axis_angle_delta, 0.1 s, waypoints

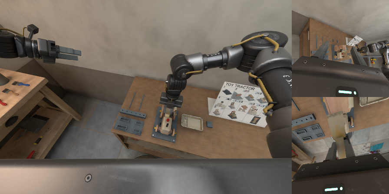R 411 -128 1065, -20 4 -98, -26 -96 2, 25. L 557 316 1334, 44 -75 -50, -43 -66 61, 70. Base. Head 0 55. Camera 122 0 1624, 57 0 -82, 0 -100 0

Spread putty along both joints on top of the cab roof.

right position: 1.9 -0.6 -0.2; rotation: -0.03 0.99 -0.12 0.7; gripper: 1.3
left position: 0.1 0.0 0.0
base: 0.0 0.0 0.0
head: -0.7 -0.2
